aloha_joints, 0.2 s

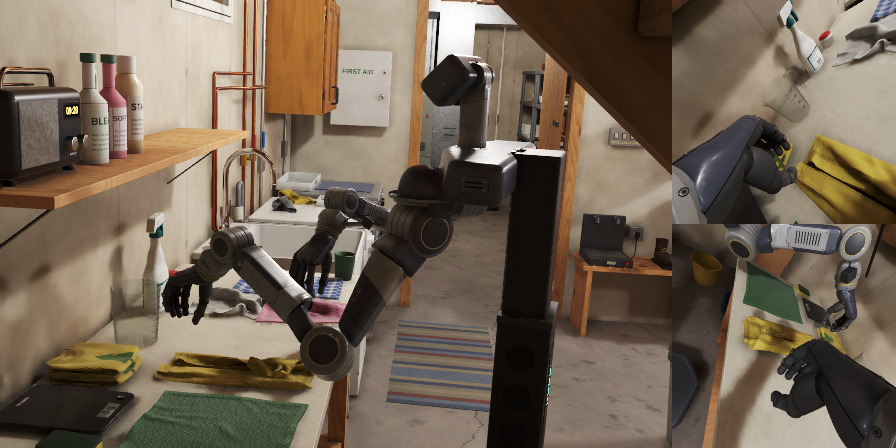R joints 37 61 -76 112 72 -76 -8, 386 -11 152, 0 0 -100, 26 96 0, 26, tips 15 26 124, 21 67 125, 4 67 125, -13 68 122, -28 70 109. L joints 48 44 -49 95 41 -75 -8, 578 244 139, 16 -1 -99, -92 35 -16, 26, tips 15 -26 124, 21 -67 125, 4 -67 125, -12 -68 122, -28 -70 110. Torso joints 616. Base. Camera -256 1576 673, 34 -92 -20, -93 -36 4
[0.838, 0.762, -0.855, 1.654, 0.707, -1.302, -0.137, 0.27, 0.015, -0.026, 0.124, 0.021, -0.067, 0.125, 0.004, -0.067, 0.125, -0.012, -0.068, 0.122, -0.028, -0.070, 0.110, 0.650, 1.073, -1.322, 1.961, 1.255, -1.323, -0.132, 0.27, 0.015, 0.026, 0.124, 0.021, 0.067, 0.125, 0.004, 0.067, 0.125, -0.013, 0.068, 0.122, -0.028, 0.070, 0.109, 0.616, 0.000, 0.000, 0.000]

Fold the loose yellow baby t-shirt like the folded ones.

[0.829, 0.763, -0.856, 1.652, 0.689, -1.306, -0.114, 0.39, 0.015, -0.018, 0.124, 0.021, -0.075, 0.125, 0.004, -0.076, 0.125, -0.012, -0.076, 0.122, -0.028, -0.078, 0.110, 0.649, 1.074, -1.322, 1.959, 1.255, -1.324, -0.132, 0.27, 0.015, 0.026, 0.124, 0.021, 0.067, 0.125, 0.004, 0.067, 0.125, -0.013, 0.068, 0.122, -0.027, 0.070, 0.109, 0.616, 0.000, 0.000, 0.000]
